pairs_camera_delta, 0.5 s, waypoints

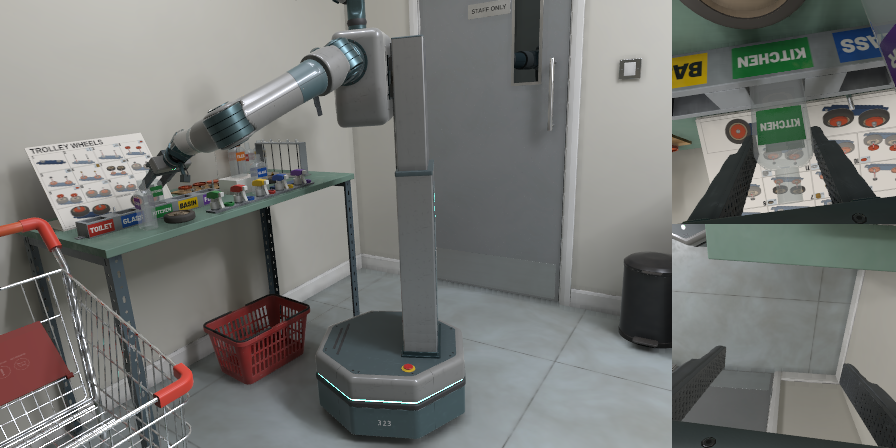R -26 -519 2352, 21 90 39, -74 -12 66, 126. L -615 -126 1683, -62 45 64, -60 25 -76, 58. Base. Camera 1222, -8 -96 -26

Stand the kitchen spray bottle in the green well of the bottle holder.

R: rotation rx=+0.1 ry=+0.0 rz=+0.0 | L: position x=+0 y=+1 z=+1 grip=+16 | base forward=+0 left=+0 turn_left=+0.0
